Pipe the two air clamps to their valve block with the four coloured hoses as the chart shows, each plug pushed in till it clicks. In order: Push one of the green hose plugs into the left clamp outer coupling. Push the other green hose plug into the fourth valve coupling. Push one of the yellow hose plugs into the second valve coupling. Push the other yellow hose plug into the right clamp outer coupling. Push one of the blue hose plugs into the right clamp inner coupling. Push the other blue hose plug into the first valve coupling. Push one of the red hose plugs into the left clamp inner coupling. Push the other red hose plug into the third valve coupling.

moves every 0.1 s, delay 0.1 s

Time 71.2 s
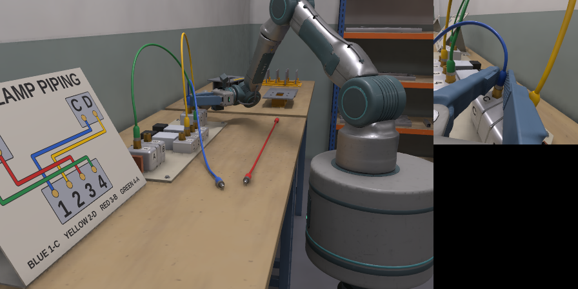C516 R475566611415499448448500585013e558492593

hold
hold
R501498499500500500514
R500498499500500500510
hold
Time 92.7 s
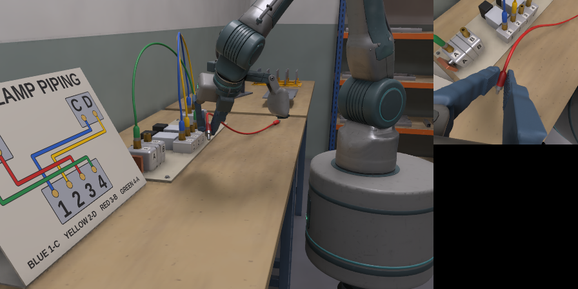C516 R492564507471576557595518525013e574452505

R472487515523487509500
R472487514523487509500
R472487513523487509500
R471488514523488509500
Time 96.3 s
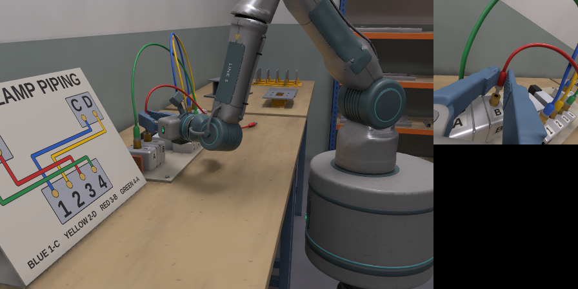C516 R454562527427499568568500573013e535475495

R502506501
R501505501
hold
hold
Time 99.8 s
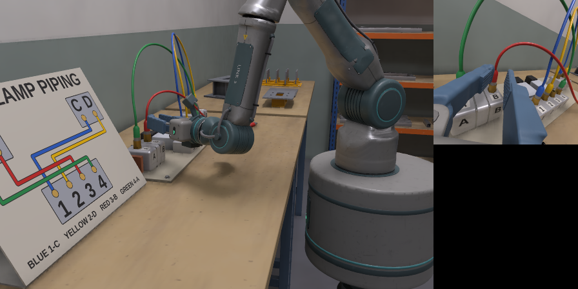C516 R466561525433503574574517565023e541471491

R537488520473517516500
R534491527472519518500
R532493531472521519500
R531495532473522520500
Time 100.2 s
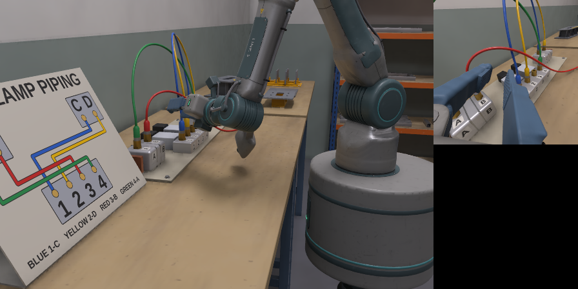C516 R480558534451520585577556531027e553462498

R531496532474523520500
R531497533475523520500
R531498534476524521500
R531499534477525521500
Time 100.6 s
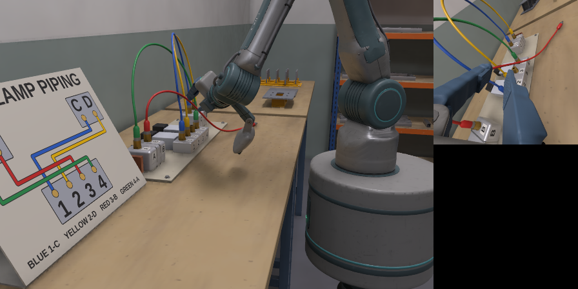C516 R492557548470540587558579484027e565455509

R530499534478526521500
R530500534479527521500
R530501534480528522500
R530501534481529522500
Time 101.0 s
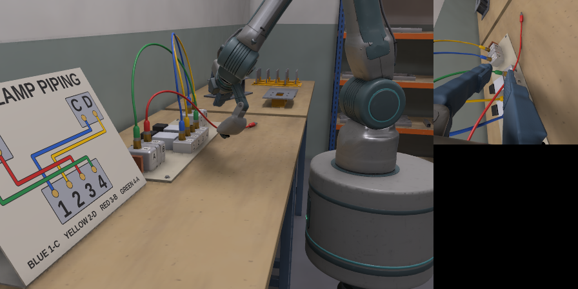C516 R504558562487559579518580443027e577450517

R530502535482530522500
R529503535483530521500
R528504535484531521500
R526504534485532521500
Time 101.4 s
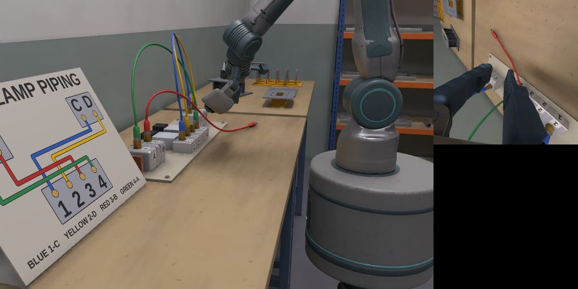C516 R516559576497576565466561428027e588449522

R524505534486534520500
R522505535487535520500
R519506536488536519500
R517506535488536518500
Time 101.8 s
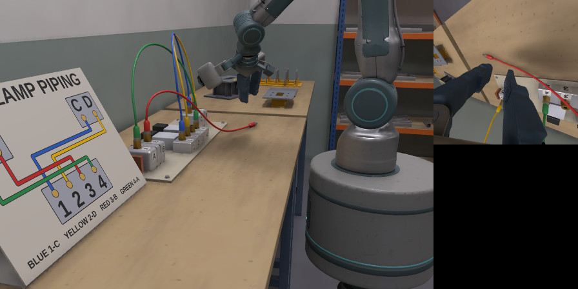C516 R525562591502587549420531448027e591449524

R514507535488536518500
R511507536489537517500
R509508536489538516500
R506510535488538515500
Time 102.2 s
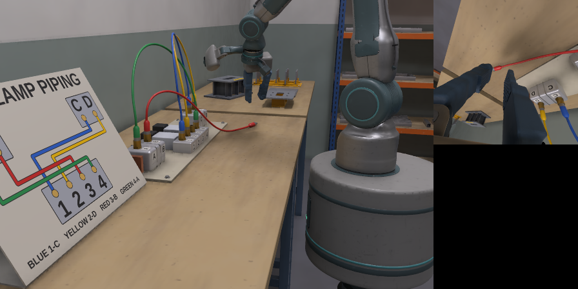C516 R529566606500595532400502495027e586450532

R505512535488538514500
R504516534488537513500
R503521531489534512500
R503525525491528510500
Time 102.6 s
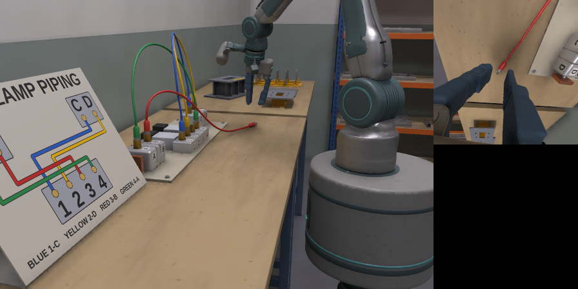C516 R531573621493599515413487547027e579454547

R502524518493520507500
R501520510496513504500
R500513504499506502500
R500506500
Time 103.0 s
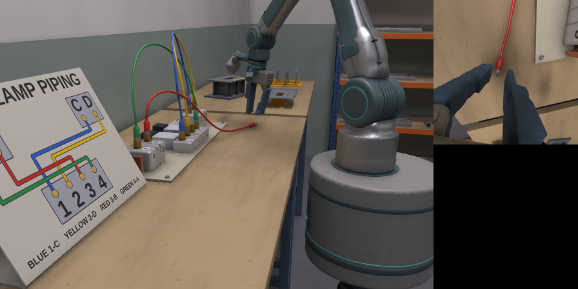C516 R531582626489599509426485566027e576458557

hold
R501499499
R501499499500500500500
hold
hold
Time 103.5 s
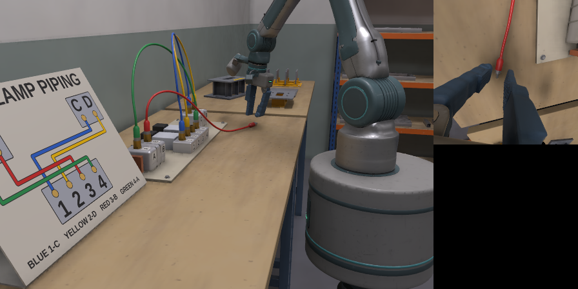C516 R531582627489599510426485566027e576458557

hold
R500498498
R500498497
hold
R500499498
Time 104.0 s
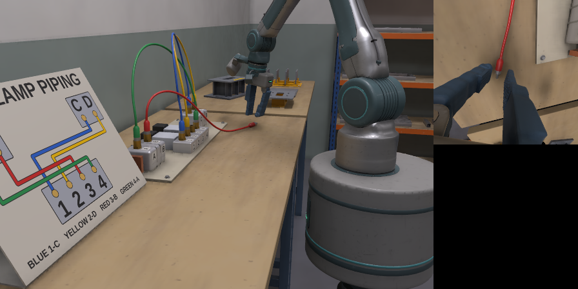C516 R531582626489599510426485565027e576458557

hold
hold
R499504496500498500500
R497510494500497500500
R496516492500496500500
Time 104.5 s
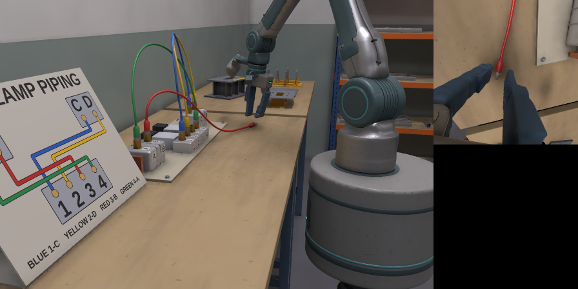C516 R530585625489599509424485563027e575458558

R497519493500496500500
R498517495500497501500
R499512497
R501507498
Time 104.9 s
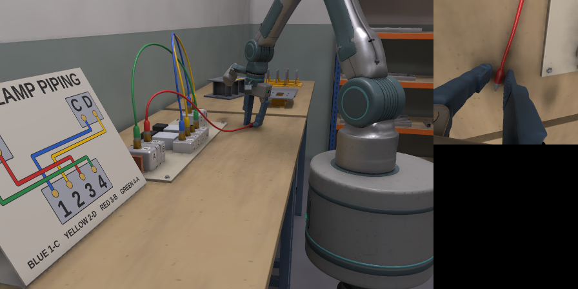C516 R529591623488599509422485561027e573460561

R501504498
R501502499
hold
R500502499500500500490
R500502499500500500490
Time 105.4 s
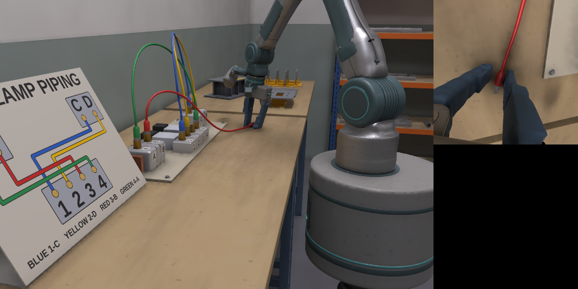C516 R529592623488599509422485561027e572461561

R500502499500500500490
R500502499500500500483
hold
hold
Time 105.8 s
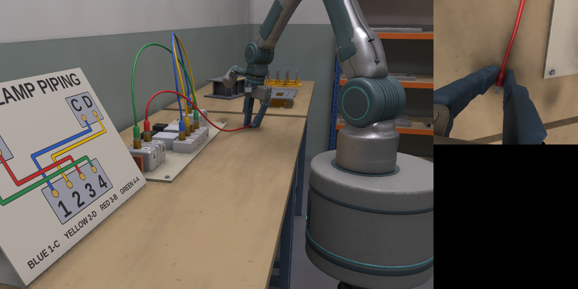C516 R529592623488599509422485561017e572461561

hold
hold
hold
hold
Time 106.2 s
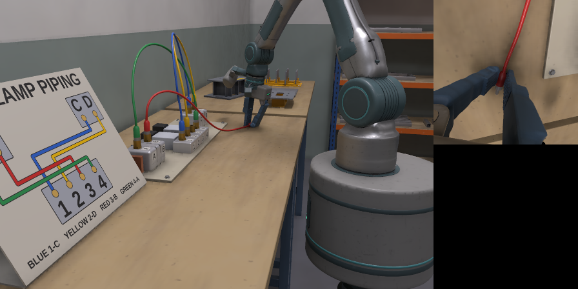C516 R529592623488599509422485561013e572461561

hold
hold
R501498499
R502494498498500501500
R504488495495500503500
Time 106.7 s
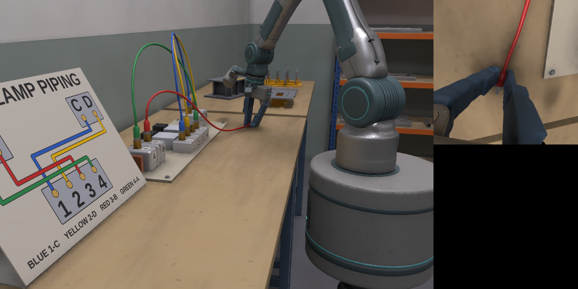C516 R529592623488599508422485561013e573460561

R507482492491500506500
R509480488486500509500
R509480485482499511500
R507482482480499513500
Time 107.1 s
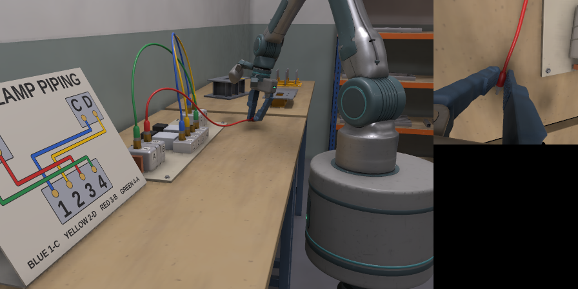C516 R532585619477597491423488563013e578459561

R505483480478499514500
R502484480477499515500
R500485481477499515500
R498486481477500515500
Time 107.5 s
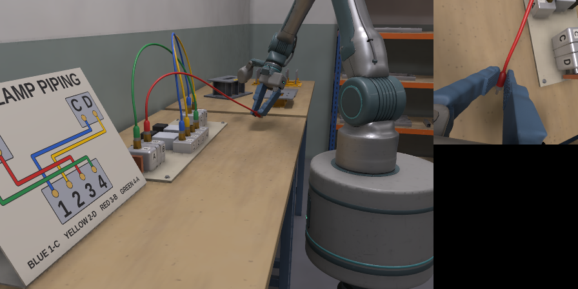C516 R533579612459583463424492565013e582462568

R497485481477500515500
R495485481478501515500
R494486481478502516500
R493487481478502516500
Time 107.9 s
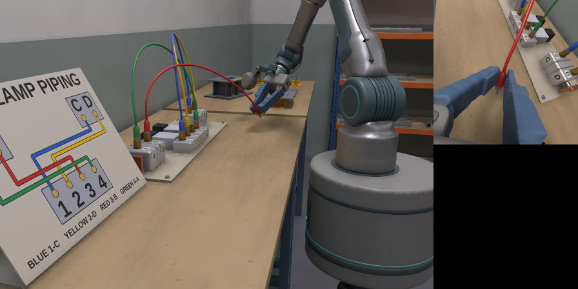C516 R531573604443558442427496568013e584468578

R492486482479503517500
R490486482480504517500
R488486480481505517500
R484486478483507517500
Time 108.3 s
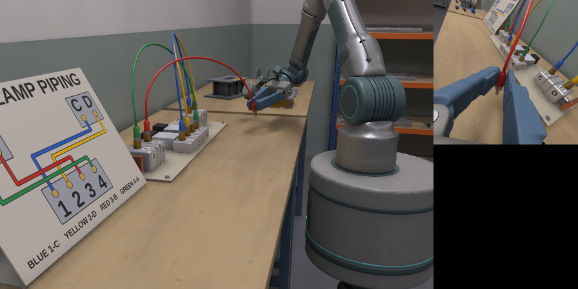C516 R527568597430525433431499572013e584475587

R479485475485510515500
R472485471489514511500
R464486467494518508500
R456488465498522504500
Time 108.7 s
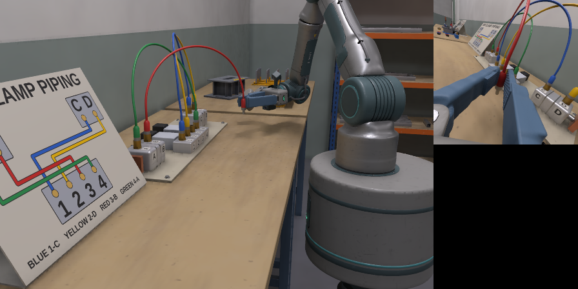C516 R515562587416501446446500584013e580475586

R451492466499524501500
R448496469500522500500
R448499473500520499500
R453502479500515499500
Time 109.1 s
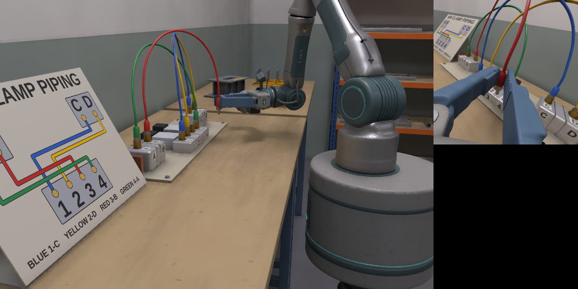C516 R494560575403499474474500597013e567469573

R461504484500511499500
R470504490500506500500
R479504493500503500500
R488502496
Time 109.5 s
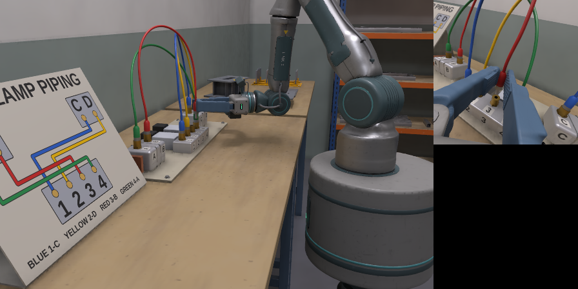C516 R481562570401500485485500599013e557470566

R494501498
R497499499
R499499499
hold
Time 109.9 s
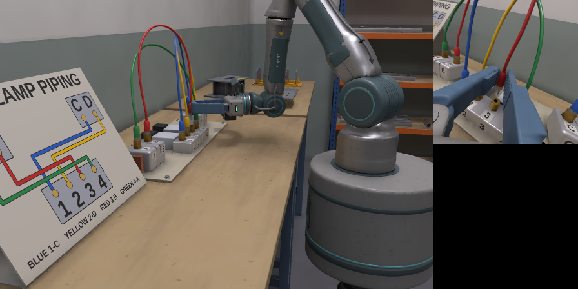C516 R479563570401500485485500599013e555470566

hold
hold
R501502499
R501505500500500501500
R501508501
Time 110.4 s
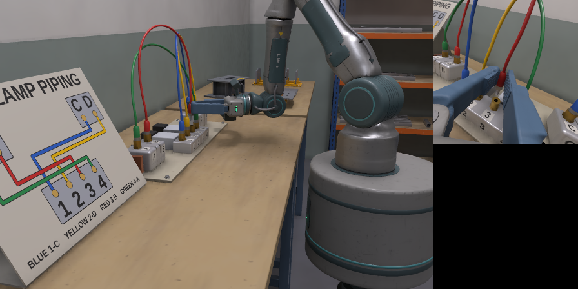C516 R479564570401499485485500599013e554471567

R501509501
R501508500
R501507499
R501505499
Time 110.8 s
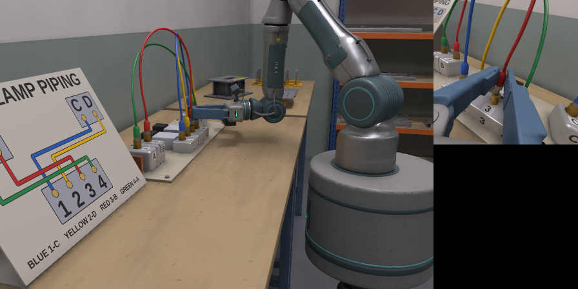C516 R479568571401499485485500599013e552475570

R501504499
R500503499501500500500
hold
hold
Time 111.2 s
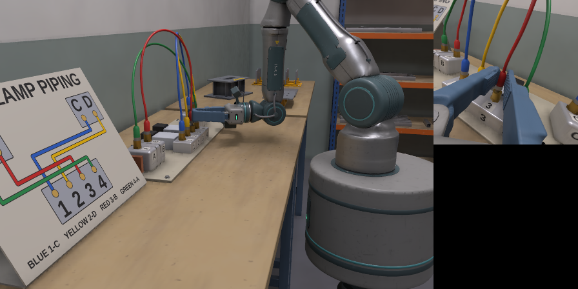C516 R479569571401499485485500599013e551476571

hold
R500501499
R500503499
R500506499
R500508499
R500508499
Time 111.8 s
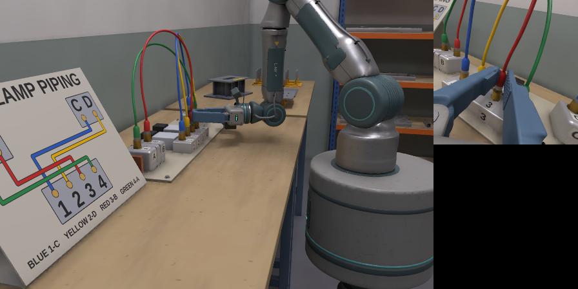C516 R479570571401498485485500599013e550478573

R500508499
hold
hold
R500502499
R500500499
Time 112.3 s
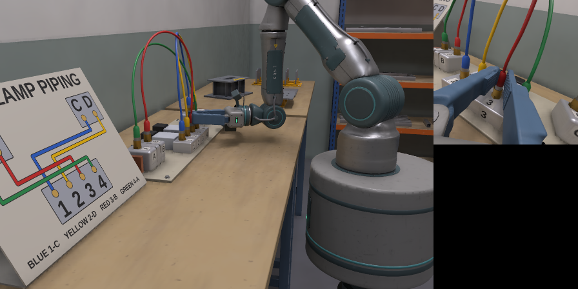C516 R479571571401498485485500599013e549479573

R500499499
hold
hold
R500499499500500500515
R500499500500500500510
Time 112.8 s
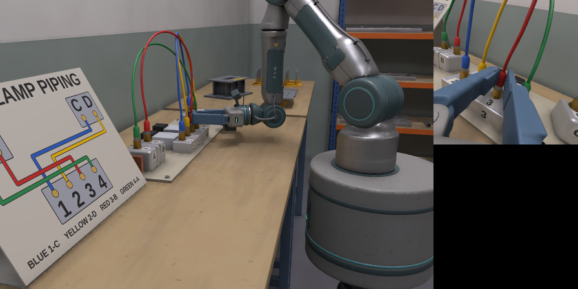C516 R479571571401499485485500599013e550478573

hold
hold
hold
hold
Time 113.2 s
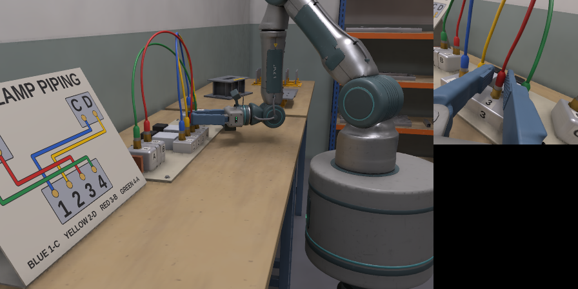C516 R479571571401499485485500599023e550478573

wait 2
R503498499
R506498500
R512496502
R519495505500500499500
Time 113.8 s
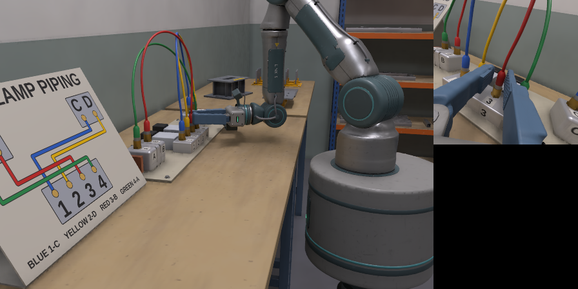C516 R481571571401499485485500599023e552477574

R527492509501499497522
R535490513501499495500
R541488518501498493500
R544489520501498491500
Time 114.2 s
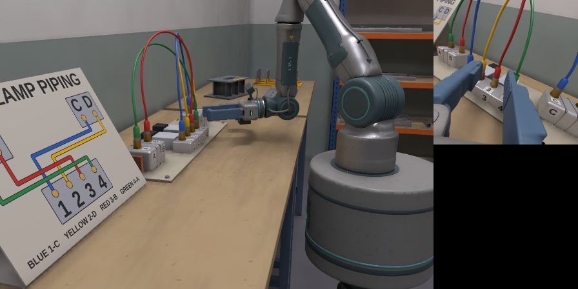C516 R495567577401505484484500599045e566470575

R542490520502498491500
R537491518502498492500
R529492514501498493500
R520494509501498495500
